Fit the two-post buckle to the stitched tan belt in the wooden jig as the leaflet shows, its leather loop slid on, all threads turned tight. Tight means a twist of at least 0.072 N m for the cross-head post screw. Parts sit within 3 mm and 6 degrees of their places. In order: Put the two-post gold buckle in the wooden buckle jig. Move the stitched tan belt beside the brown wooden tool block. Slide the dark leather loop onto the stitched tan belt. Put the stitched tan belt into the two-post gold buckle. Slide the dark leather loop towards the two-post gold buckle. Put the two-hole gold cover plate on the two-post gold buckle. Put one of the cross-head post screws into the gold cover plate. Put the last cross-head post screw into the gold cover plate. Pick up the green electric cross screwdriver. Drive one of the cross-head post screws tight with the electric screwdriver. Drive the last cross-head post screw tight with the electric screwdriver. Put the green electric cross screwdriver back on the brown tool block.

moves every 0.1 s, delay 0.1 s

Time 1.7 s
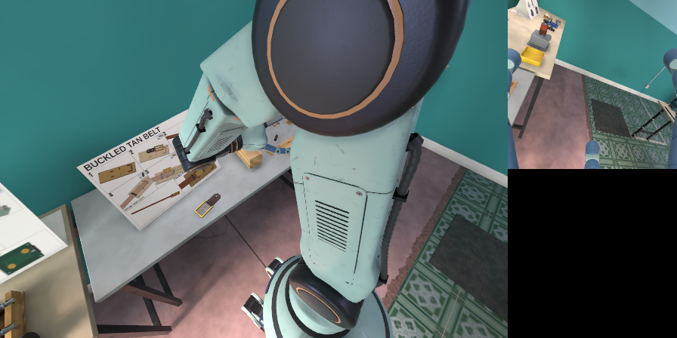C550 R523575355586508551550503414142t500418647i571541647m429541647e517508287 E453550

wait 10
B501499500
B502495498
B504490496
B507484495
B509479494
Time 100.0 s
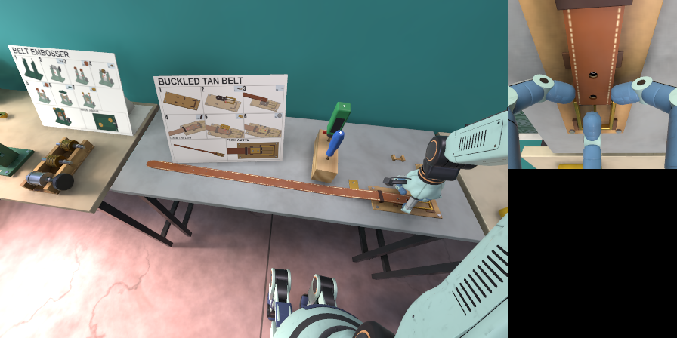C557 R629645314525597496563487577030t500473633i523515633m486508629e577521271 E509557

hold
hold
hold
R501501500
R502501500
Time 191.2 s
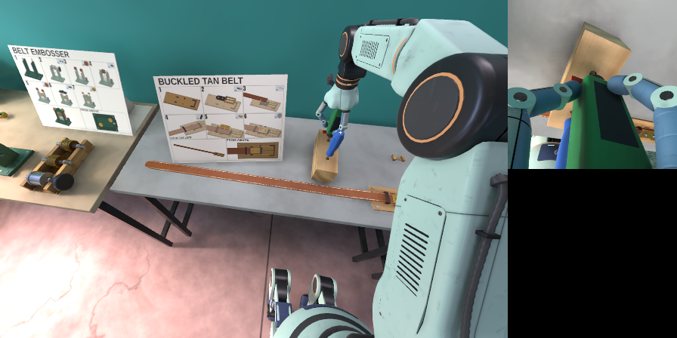C557 R568614370508600495594491467038t500479645i525512646m471513646e557532289 E509557

Rt500486501i508505500m492506500
Rt500472502i520513500m480514500
Rt500473501i519513500m482513500
Rt500481500m490508500
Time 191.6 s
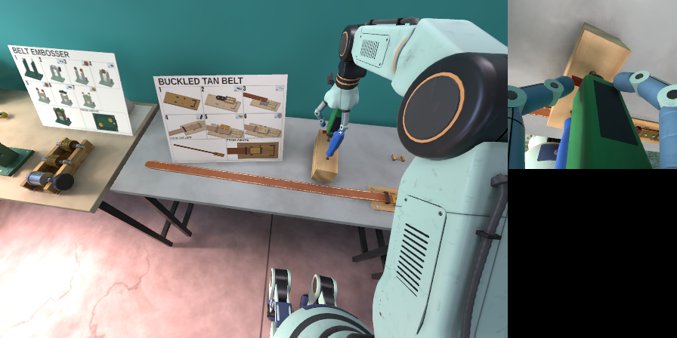C557 R568614370508600496594491467070t500460647i537520647m459522647e557532289 E509557

Rt500492500i506504500m499502500
hold
Rm501500500
R500499500
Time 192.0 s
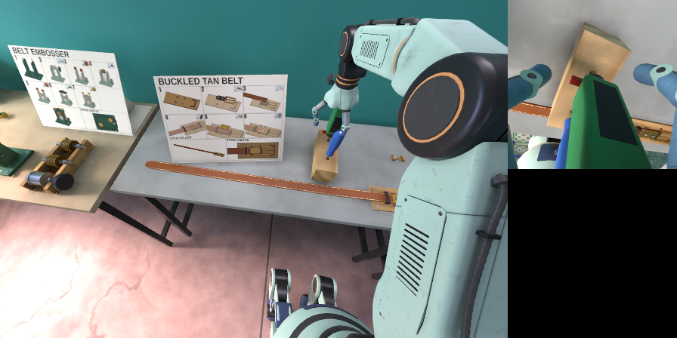C557 R568614370508600496594491467091t500447647i546527647m453527647e557532289 E509557

R500498500
hold
R500496500
R500491500
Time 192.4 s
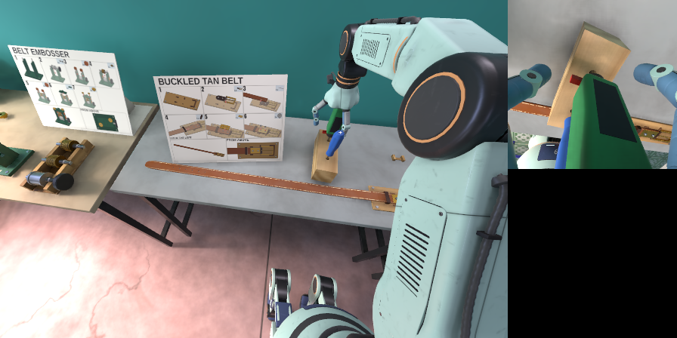C557 R568613370508600496594491467091t500447647i546527647m453527647e557531289 E509557

R499482500
R500472500
R500464500
R500461500
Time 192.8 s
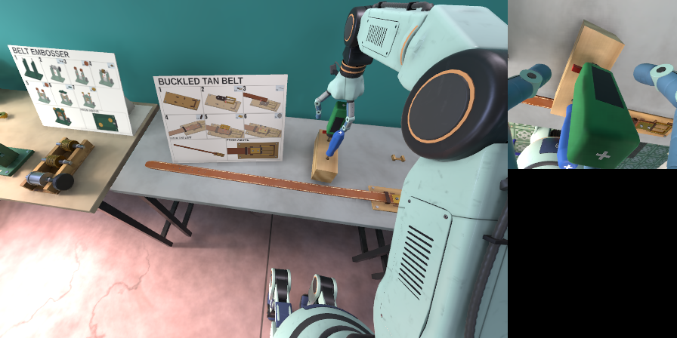C557 R568599370508600496594491467091t500447647i546527647m453527647e557529287 E509557

R500461500
R500465501
R500470500
R500475500
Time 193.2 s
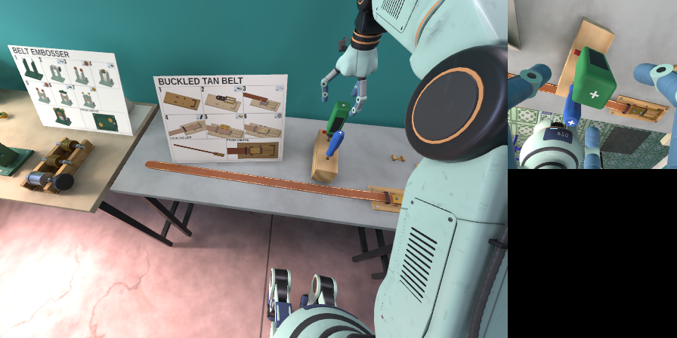C557 R568586370508600496594491467091t500447647i546527647m453527647e557529287 E509557

R500482500
R500489501
R500494501
R500498500
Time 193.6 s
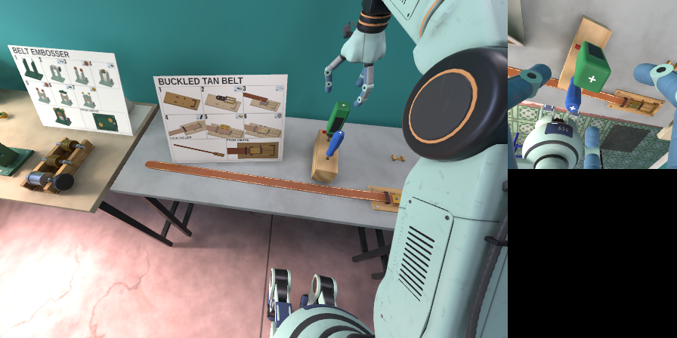C557 R568580371508600496594491467091t500447647i546527647m453527647e557530288 E509557

hold
hold
hold
hold
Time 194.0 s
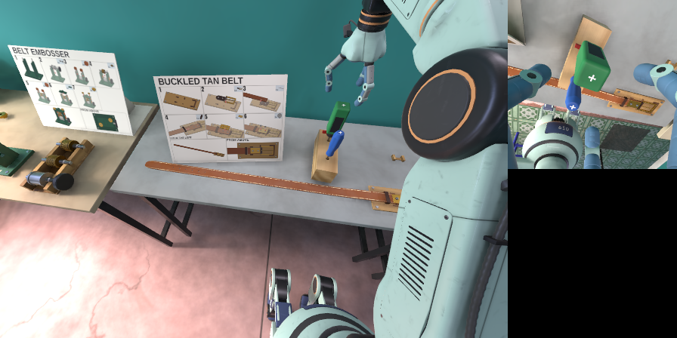C557 R568580370508600496594491467091t500447647i546527647m453527647e557530288 E509557

hold
hold
hold
hold
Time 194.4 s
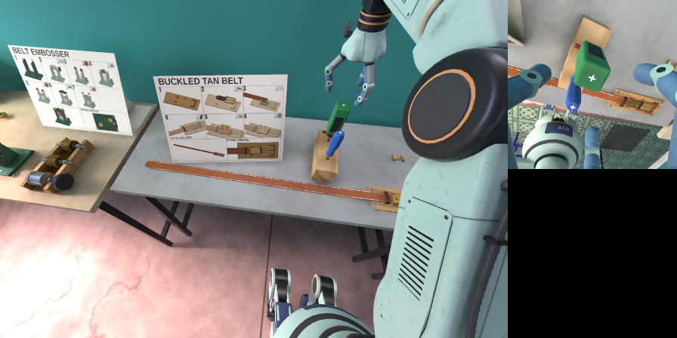C557 R568580370508600496594491467091t500447647i546527647m453527647e557530288 E509557

done
